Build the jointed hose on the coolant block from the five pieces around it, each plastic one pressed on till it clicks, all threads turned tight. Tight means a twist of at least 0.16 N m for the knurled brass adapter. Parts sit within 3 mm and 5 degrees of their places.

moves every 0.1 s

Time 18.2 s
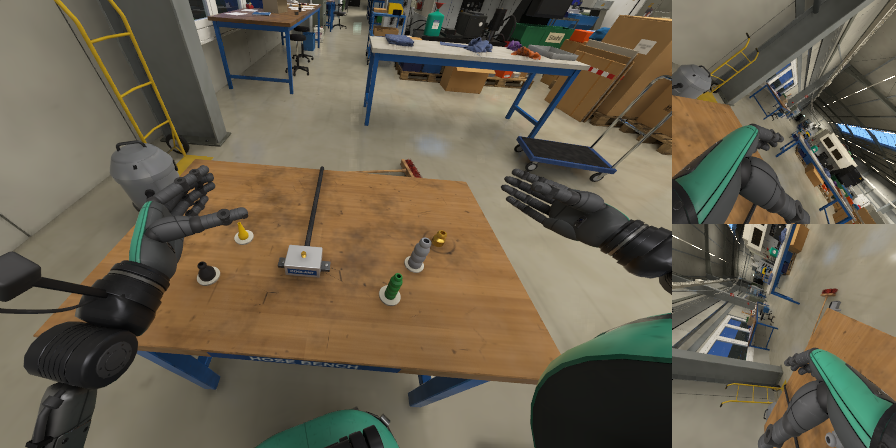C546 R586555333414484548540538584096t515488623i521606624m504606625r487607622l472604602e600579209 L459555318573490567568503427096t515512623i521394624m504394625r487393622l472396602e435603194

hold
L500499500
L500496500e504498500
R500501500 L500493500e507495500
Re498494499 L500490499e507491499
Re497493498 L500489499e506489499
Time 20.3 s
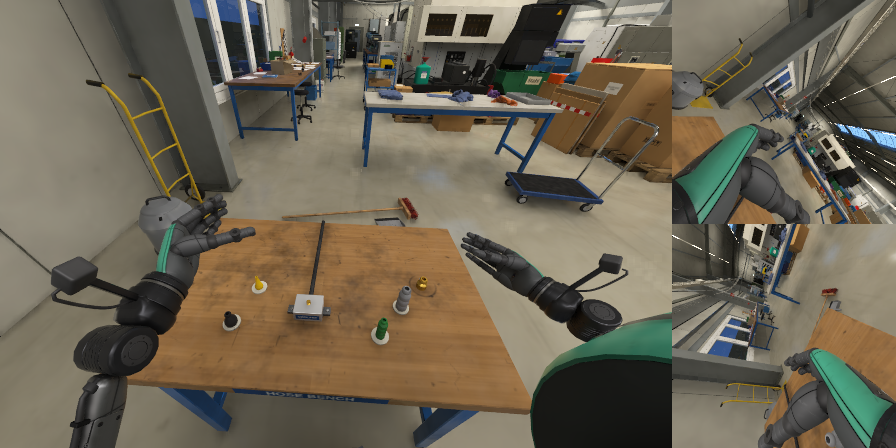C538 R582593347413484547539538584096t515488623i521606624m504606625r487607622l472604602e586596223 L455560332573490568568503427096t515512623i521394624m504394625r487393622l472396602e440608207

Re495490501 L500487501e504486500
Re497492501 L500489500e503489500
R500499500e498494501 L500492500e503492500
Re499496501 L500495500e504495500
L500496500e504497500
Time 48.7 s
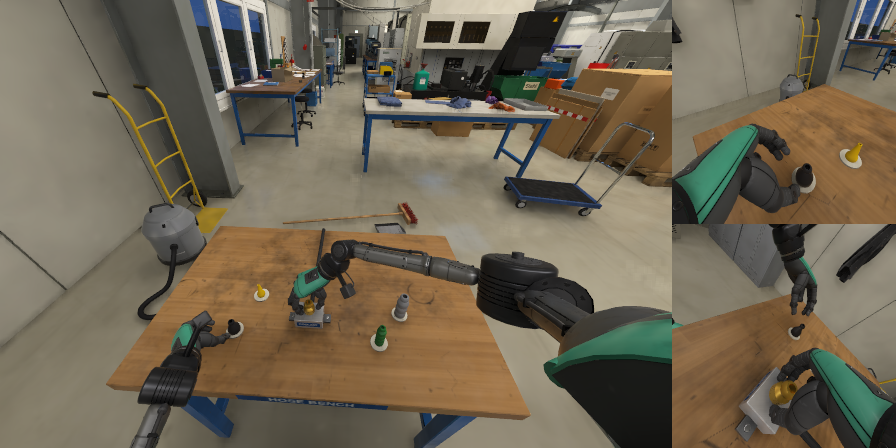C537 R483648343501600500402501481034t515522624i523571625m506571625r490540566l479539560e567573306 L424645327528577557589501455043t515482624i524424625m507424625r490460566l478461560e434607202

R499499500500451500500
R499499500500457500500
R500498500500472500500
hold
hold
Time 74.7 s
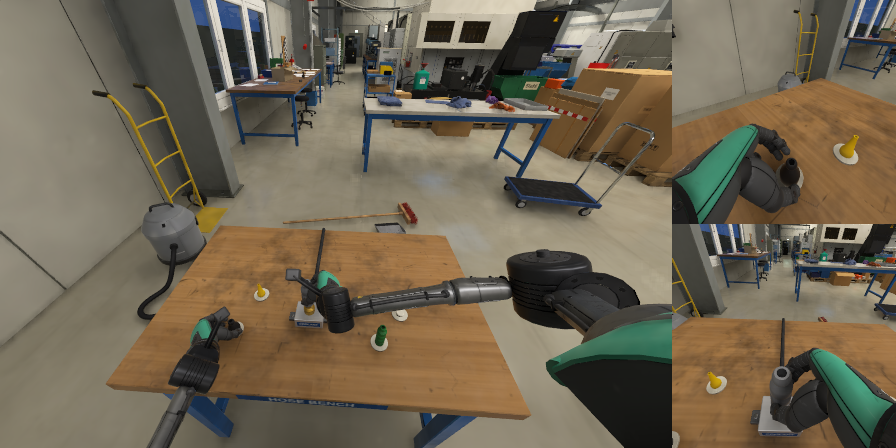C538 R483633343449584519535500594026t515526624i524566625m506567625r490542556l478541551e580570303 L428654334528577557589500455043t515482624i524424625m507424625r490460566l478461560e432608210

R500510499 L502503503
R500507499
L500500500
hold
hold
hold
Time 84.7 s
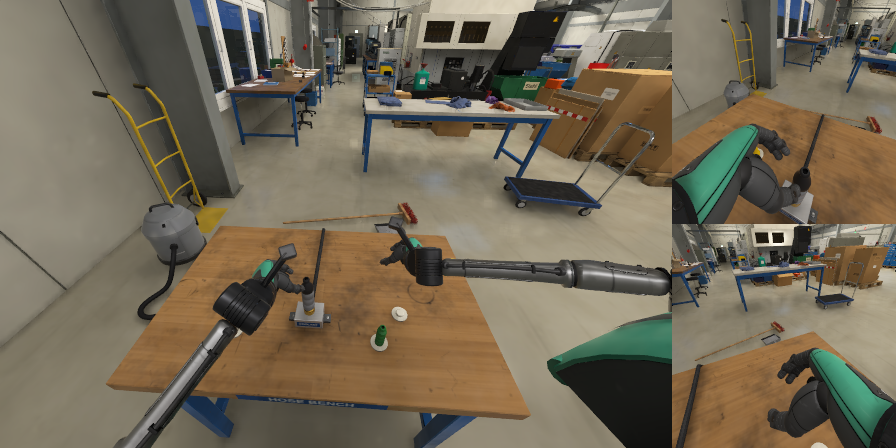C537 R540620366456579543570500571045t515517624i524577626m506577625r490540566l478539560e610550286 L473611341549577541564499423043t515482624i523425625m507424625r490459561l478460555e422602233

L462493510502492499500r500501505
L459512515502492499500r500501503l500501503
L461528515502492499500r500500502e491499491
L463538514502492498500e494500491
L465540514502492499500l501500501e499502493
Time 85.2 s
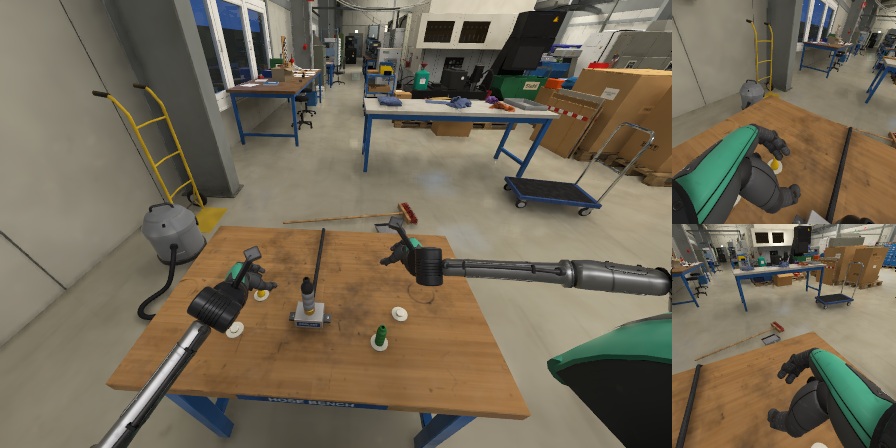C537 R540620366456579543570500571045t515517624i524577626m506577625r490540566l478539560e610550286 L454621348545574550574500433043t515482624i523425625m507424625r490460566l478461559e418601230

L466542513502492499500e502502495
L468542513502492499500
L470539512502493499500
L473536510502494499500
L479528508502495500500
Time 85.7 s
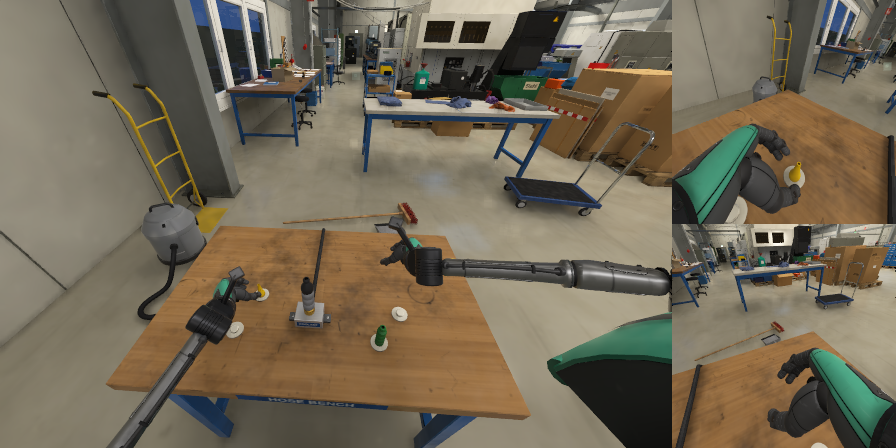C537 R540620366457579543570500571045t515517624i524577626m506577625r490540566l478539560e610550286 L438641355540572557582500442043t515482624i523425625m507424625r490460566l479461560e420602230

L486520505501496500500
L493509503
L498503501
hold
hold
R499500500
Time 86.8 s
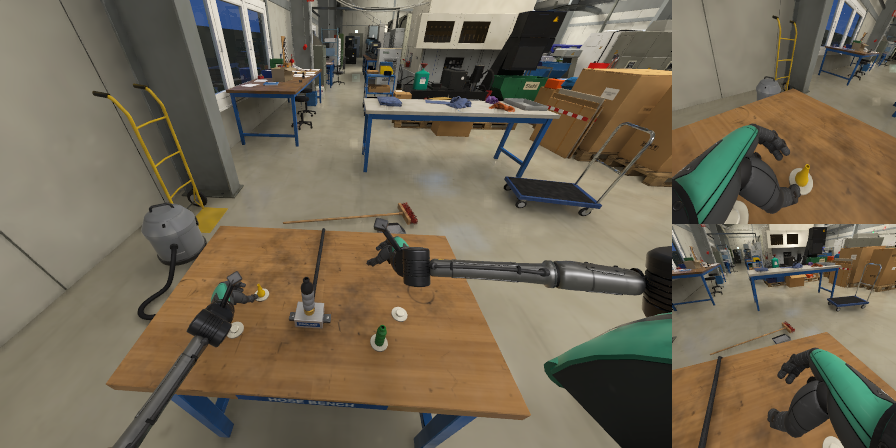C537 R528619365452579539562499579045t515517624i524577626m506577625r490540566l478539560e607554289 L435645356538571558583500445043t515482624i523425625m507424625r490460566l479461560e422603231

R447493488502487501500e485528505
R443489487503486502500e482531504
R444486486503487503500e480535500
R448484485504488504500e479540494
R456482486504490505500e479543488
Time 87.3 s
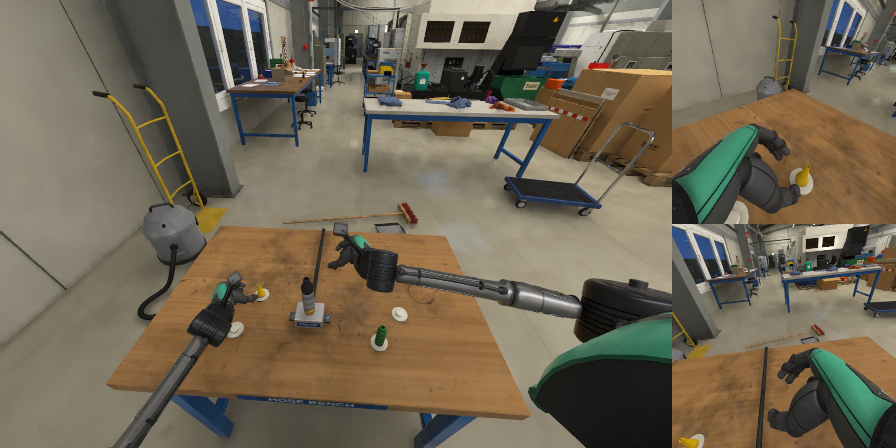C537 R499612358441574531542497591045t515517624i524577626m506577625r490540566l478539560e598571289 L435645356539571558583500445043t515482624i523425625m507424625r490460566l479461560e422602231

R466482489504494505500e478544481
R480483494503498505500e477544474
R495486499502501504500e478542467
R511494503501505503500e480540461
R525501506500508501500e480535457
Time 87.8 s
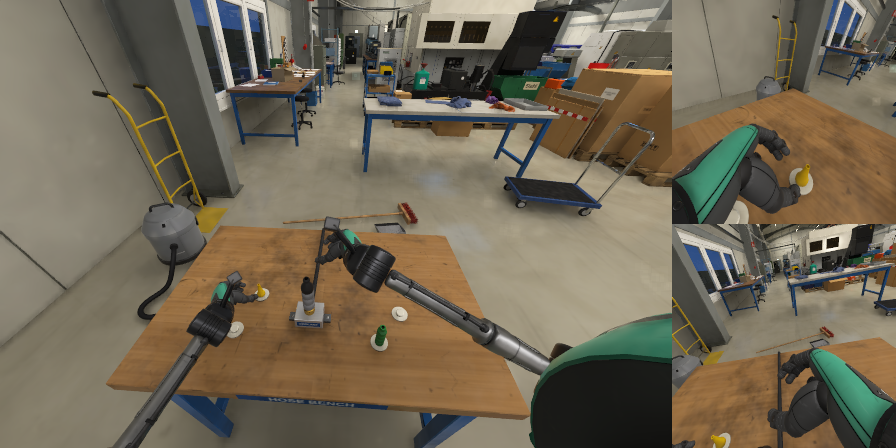C537 R495605357436569533543496590045t515517624i524577626m506577625r490540566l478539560e587592276 L435645356539571558583500445043t515482624i523425625m507424625r490460566l479461560e422602231

R537509506498510499500e481530454
R546516504497512497500e483524453
R552522500496512495500e484518454
R554525497495512494500e486513457
R551525494494511494500e488509463
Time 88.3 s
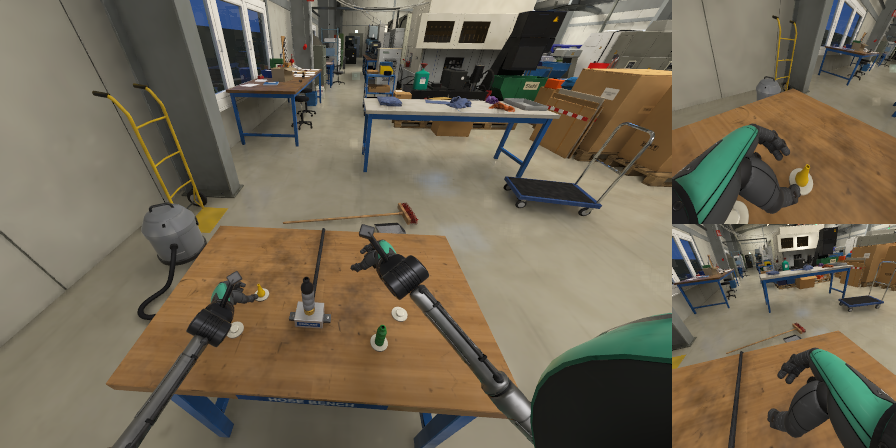C537 R521616357448576539559499580045t515517624i524577626m506577625r490540566l478539560e578603252 L435645356539571558583500445043t515482624i523425625m507424625r490460566l479461560e421603231

R545523491494510494500e490506469
R536518491495508495500e491504476
R525512493497505496500e494502483
R514507496498503498500e497501491
hold
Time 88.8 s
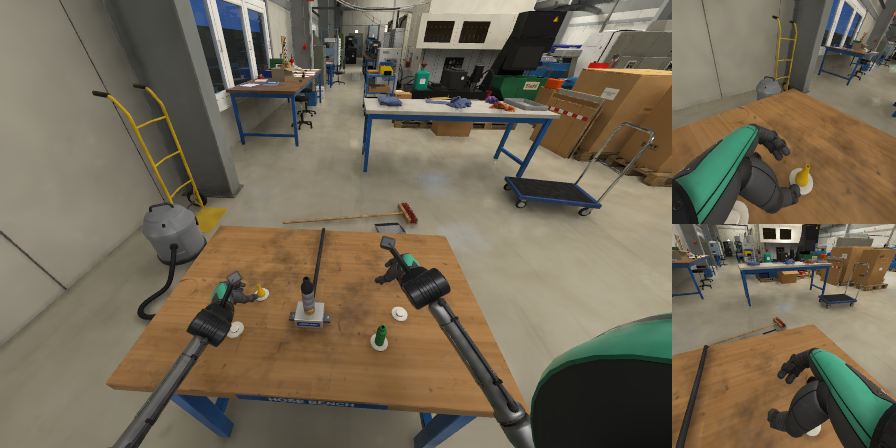C537 R535623353457582538567500574045t515517624i524577626m506577625r490540566l478539560e575605241 L435645356539571558583500445043t515482624i523425625m507424625r490460566l479461560e421603231

hold
hold
hold
R501497489t500501500i499498500m500499500
R502495476500499499500t500502500
R503500463t500507499i499496499m500497499r500500499l501500499
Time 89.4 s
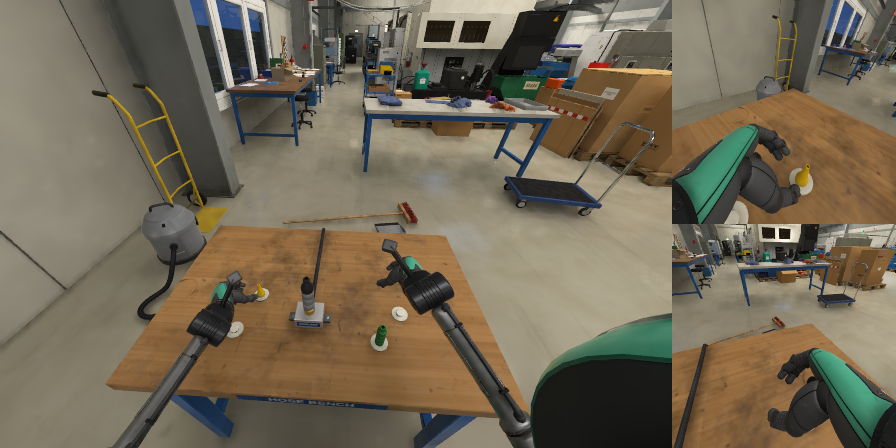C538 R536622349458582538567500574043t515518624i523575626m506576625r490540566l478539560e576604237 L435645356539571558583500445043t515482624i523425625m507424625r490460566l479461560e422603230

R503508455t500501500i500499500m500500501r499500500l501500500
R503520453499499500500t500505500i500496500m500498500r500500499l500500499e510482450
R503529456499499499500t500499500i501500500r500500501l500500501e509479453
R503534462t500499500m500498500
R503535469500499500500
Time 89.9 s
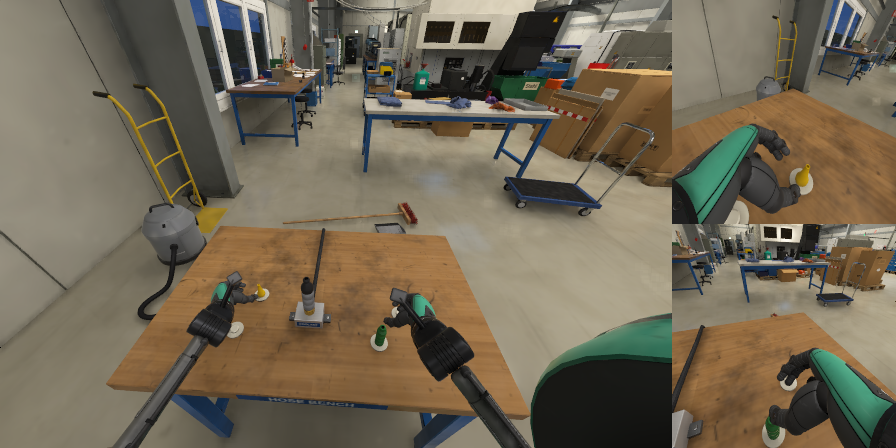C537 R537633327458583537566500575037t515521624i524573625m506574625r490540566l479539560e579596214 L435645356539571558583500445043t515482624i523425625m507424625r490460566l479461560e421603231

R502529477500499500500
R501522484r500500499e504492489
R500511492l500500499e506496498
hold
hold
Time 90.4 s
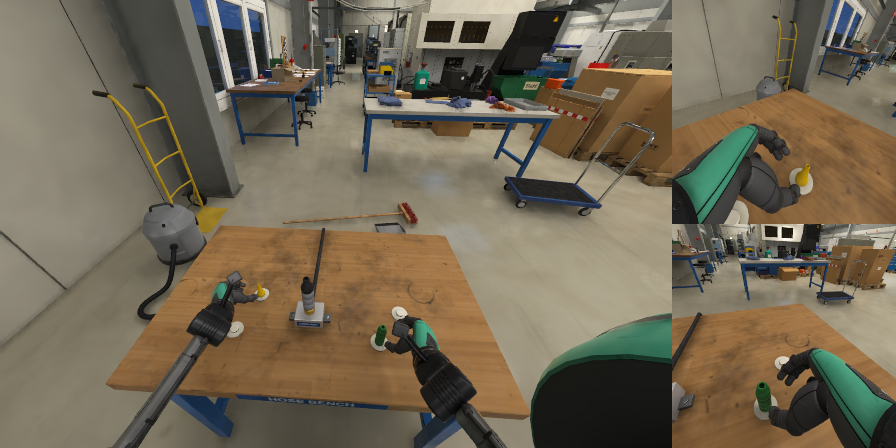C537 R538642320458583537566500575038t515520624i524573625m506573625r490540566l478539559e580592207 L435645356539571558583500445043t515482624i523425625m507424625r490460566l479461560e421603231

hold
R496507503
R493515507499500500500
R490521510e495511515
R489522511e500510519
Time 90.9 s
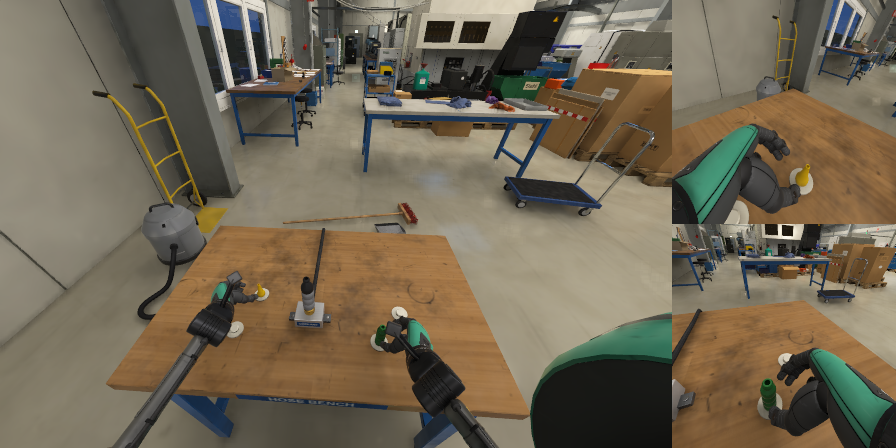C537 R535647322458583536566500575038t515520624i524573625m506573625r490540566l478539559e578595211 L435645356538571558583500445043t515482624i523425625m507424625r490460566l479461560e422603231

R490519509e500509516
R493514506e496507510
R496507502e497504504
hold
R500500500
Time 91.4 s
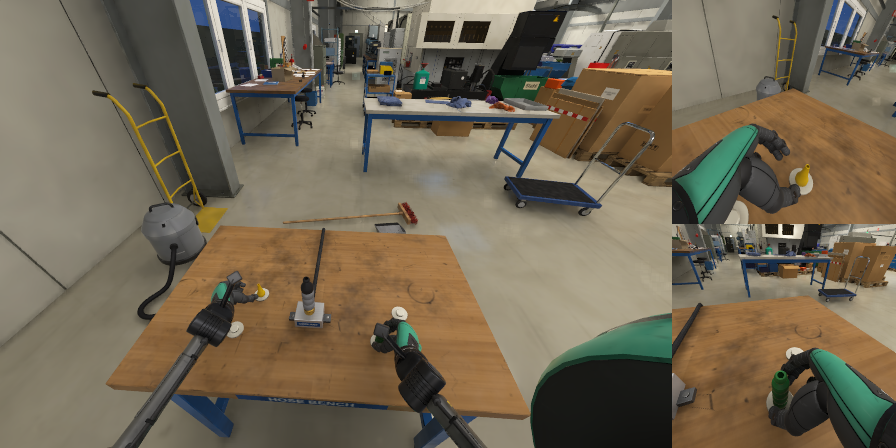C537 R532653325458583536566500575038t515520624i524573625m506573625r490540566l478539559e577598215 L435645356539571558583500445043t515482624i523425625m507424625r490460566l479461560e422603231

hold
R500500500t500502500i500498500m500497500
Rt500504500i500495500m500495500
Rt500504500m500495500
Rt500504500i500495500m500495500
Rt500503500i500495500m500495500
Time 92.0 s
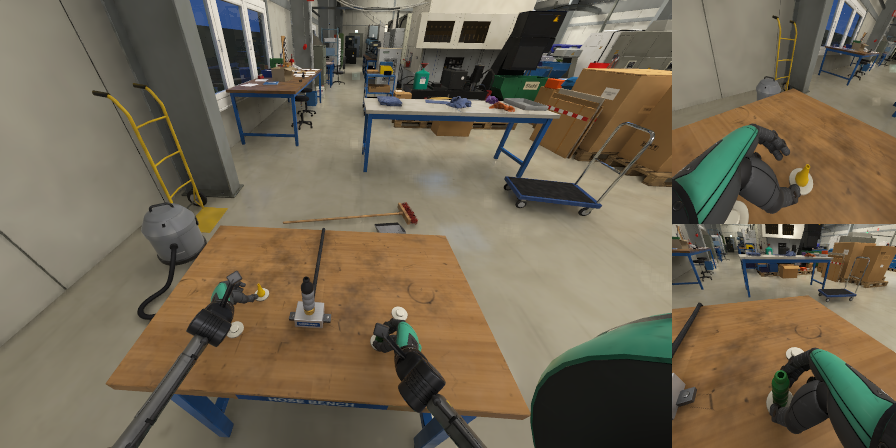C537 R532653325458583536566500575028t515525624i524568625m506567625r490540566l478539559e577598215 L435645356539571558583500445043t515482624i523425625m507424625r490460566l479461560e421603231

Rt500503500i500495500m500495500
Rt500504500i500495500m500495500
Rt500504500i500495500m500495500
Rt500499500i499495500m500499500
Rt500503499i499499499m500498499
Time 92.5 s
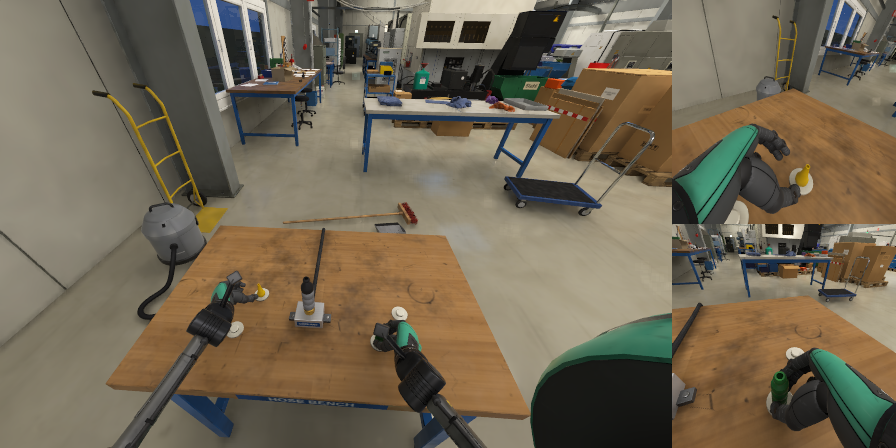C537 R532653325458583536566500575020t515527625i524561626m506562626r490540566l478539559e577598215 L435645356539571558583500445043t515482624i523425625m507424625r490460566l479461560e421603231

Rt500510498i499497499m500496498r500500499l501500499
Rt501516496i499495498m500493497r500500497l501500497
R500498500t501514496
R500490500t501514496i499493498m499492497r500500497l501500497
R499479501r500500497
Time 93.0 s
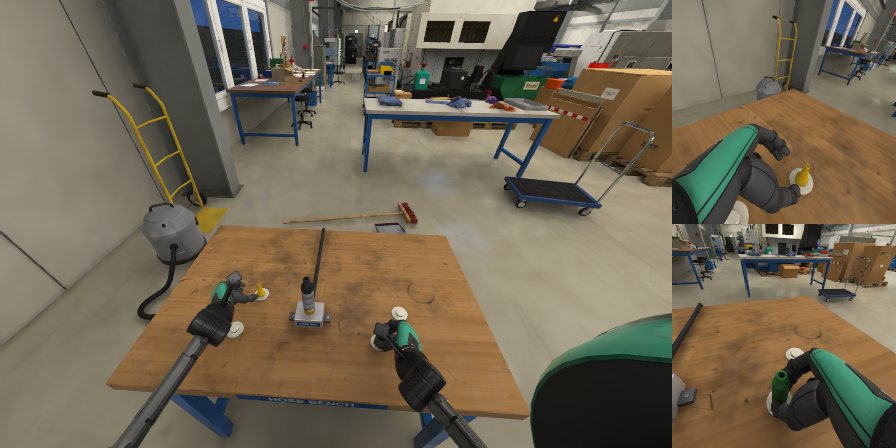C538 R532652325458583536566500575018t515529624i524562625m506562625r490540563l479539556e577598215 L435645356539571558583500445043t515482624i523425625m507424625r490460566l479461560e421603231

R494469504500498500500l501501498
R487463508500497500500t501514496i499493498r500500497l500500498
R478460514500495500500t501515496i499492498l500500498e502508522
R471459518500493500500m500492497r500501497l500500498e498512531
R467459520500492500500l500501498e493514536
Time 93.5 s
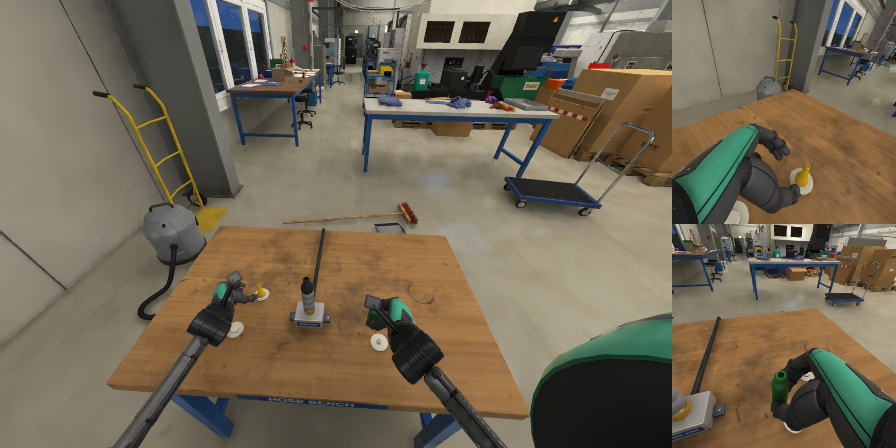C537 R524634330456583533560500580018t515529624i524561626m506561625r490540559l479539553e578600223 L435645356538571558583501445043t515482624i523425625m507424625r490460566l479461560e422603231

R466461520500492501500t501516496e487515539
R465462521500491501500
R464464521500491500500r500501499l500501499
R462466522500491500500
R462469523500490500500
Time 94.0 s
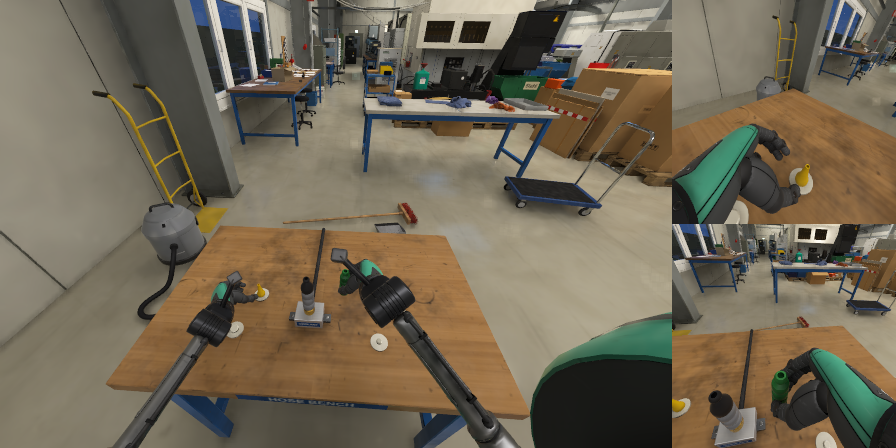C537 R505615340451583526548500588017t515529624i524561626m506561626r490541557l478541551e568607245 L435645356538571558583501445043t515482624i523425625m507424625r490460566l479461560e421603231

R463472523500490500500r499501499l500501500
R465475521500491500500e481496544
R472480517500494501500e489494537
R481486512501496501500e497493528
R491494506e500496515
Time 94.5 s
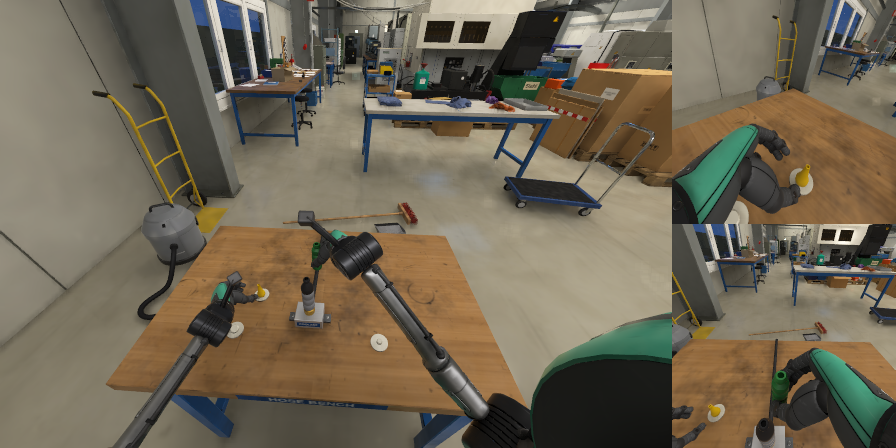C537 R489604350448583519536500593017t515529624i524561626m506561626r490542556l478542551e560606265 L435645356538571558583500445043t515482624i523425625m507424625r490460566l479461560e422603230

R497497502500499500500
hold
hold
R496502493501500500500 L503506505t500497500i501502500m500502500
R491504486 L507513510t500498500i501500500m500501500
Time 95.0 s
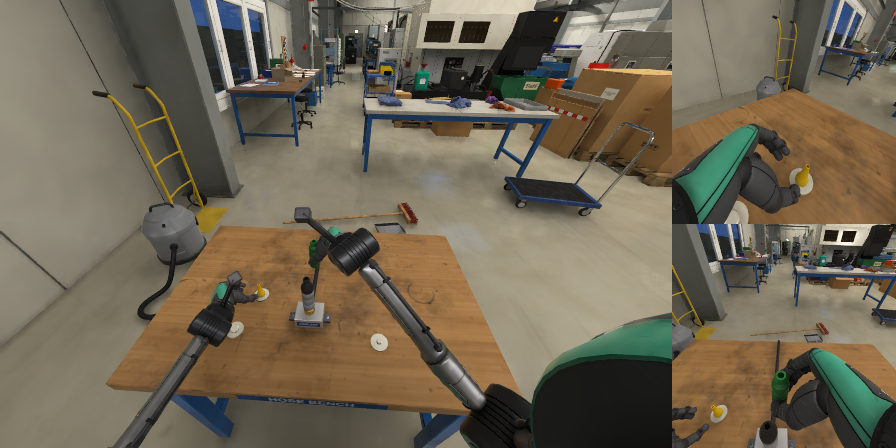C537 R488603350448583519535500594017t515529624i524561626m506561626r490542556l478542551e560605266 L435646357538571558583501445042t515482624i523425625m507425625r490460566l479461560e422603231

R487507482501500499500 L510518514t500493499i500503500m500503499r500500498l500499499
R488508483501500499500 L510520515500499500500t500497500i500503500m500503500r501500500l500499500
R492510488 L509517513t500496500r500500499e513497517
R497511495 L507512509t500501501m500501501r500500501
R499510499 L503505505t500498500i500501500m500501500
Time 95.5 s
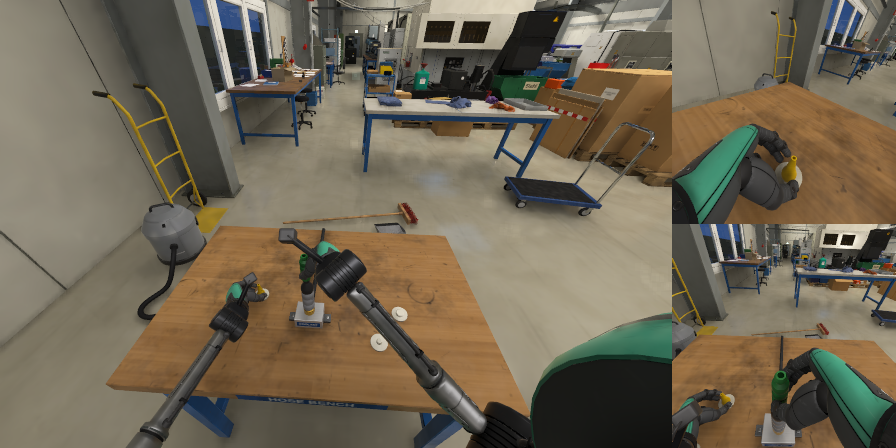C537 R483608343449583520535498594017t515529624i524561626m506561626r490542556l478542551e559607261 L440654364538571559584500445034t516477624i524429625m507428625r490460566l479460560e429602239

R500509500 L501502502t499501500l500501500
hold
hold
hold
R500500500
Rt501519494i498491496m500491496r500501500
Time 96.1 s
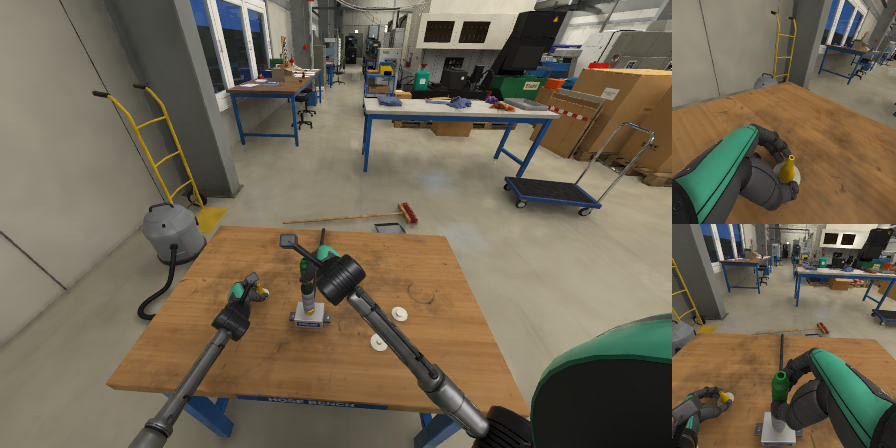C537 R483610343449583520535498594017t515529624i524561626m506561626r490542556l478542551e560607260 L440655364538571559584500445034t515478624i524429625m507429625r490460566l478461560e430602240

R500503500t502527490i497487495m499487494
R500507500i497486495m499486494
R500509500t502528489m499485494
R500511499i498485495
R500515499
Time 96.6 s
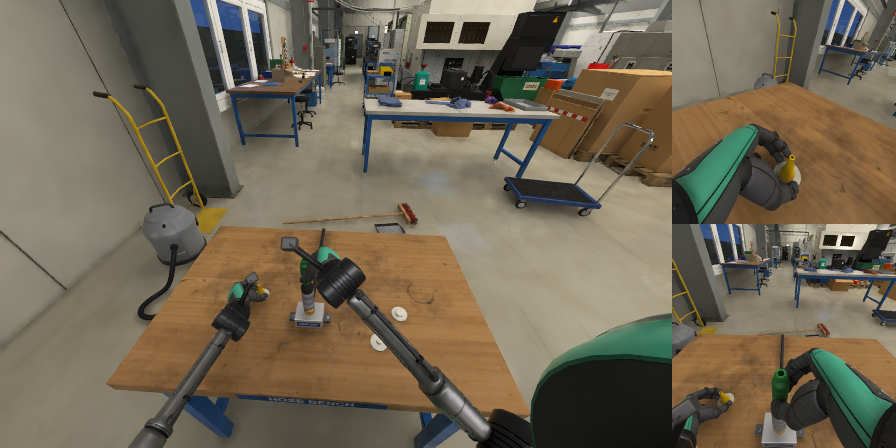C537 R483611344448583521535498594016t516530624i523561625m505561625r490543556l478542551e560607260 L440655364538571559584501445034t515478624i524429625m507429625r490460566l478461560e430602241

R500517500
R500517500t501527490
hold
hold
hold
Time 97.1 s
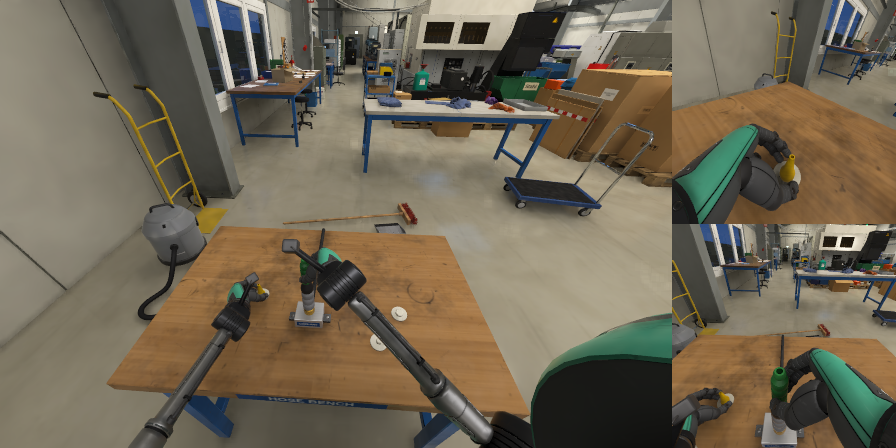C537 R483612344448582522535497594016t518530624i524562626m505561625r490543556l478542551e560607260 L440655365538571559584501445034t515478624i524429625m507429625r490460566l478461560e430602241

R499508500 Lt500495500i500504500m500504500
R499502500
R499499500 Li500504500m500504500
R499497500 Lt500496500i500504500m500504500
R500497500t502528489i497485494m500486493 Lt500496500i500504500m500504500
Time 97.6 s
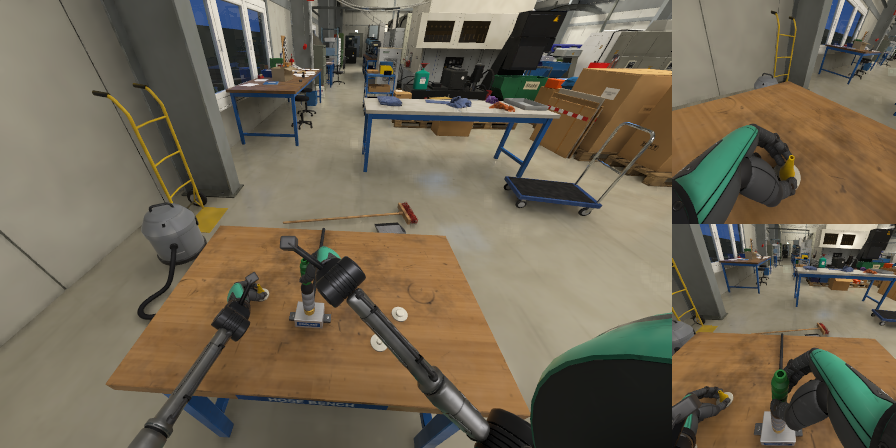C538 R483611343449584520535498594016t517530624i524561626m505561626r490543556l478542551e560607259 L440655364538571559584500445022t515471624i524435625m507435625r490460566l478461560e430602240

Lt500496500i500504500m500504500
Lt500496500i500504500m500502500
Lt500501500i500504500m500499500
Rt502522492i499489496m500489495 Li500505500
R500499499t501508498i500496499m500496499 Lt500495499i499501500m500503499
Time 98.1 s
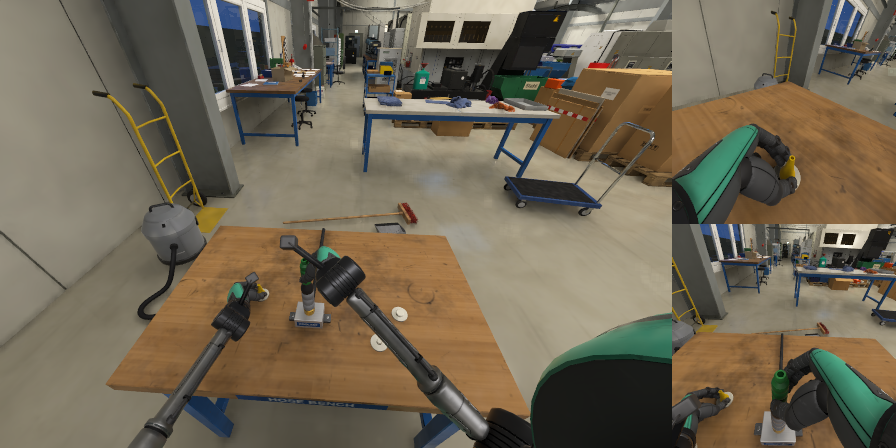C538 R483611343449584520535498594016t517529624i524561626m505561626r490543556l478542551e559607260 L440655364538571559584500445019t515472625i524440626m507435625r490460566l478461560e430602240

R500500499t500499500i500501500m500501500 Lt501487497i499502499m499506498r500500498l501499498
Rt500499500i499501500m500501500 Lr500500497
Rt500499500i499502500m500502500 Li499504498r500500497l501500497
Rt500498500i500502500m500502500 Lt501489497i499505498m500505498r500500497l501500497
R501499499t500495500i500506500m500507500r500499501l500499501 L500498500m500506498r500500497
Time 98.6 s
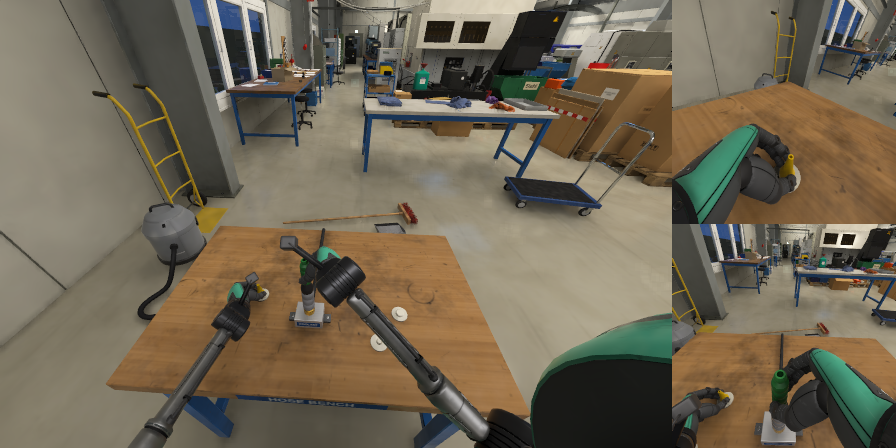C537 R483611343449583520535498594022t517527624i523564626m505564626r490543556l478542551e559607260 L440655364538571559584500445016t515469624i523439625m506437625r490460563l479461556e430602240

R506492498t499492500i500509500m501511500r500500503l500500503e506499503 L500489500r500500497l500500498
R512484496t499495500m501508499r500499504l500499504 L501478499t501488496r500500497l500500498
R519477496r500497504l501497504 L506466497501502500500l500500498
R524476498500501500500r500498504l501498505 L512458494500504500500i499506498r500499497l500499498
R534483507501504501500t499500500r500498504 L519453492500505500500t500487496m500507498l500499498
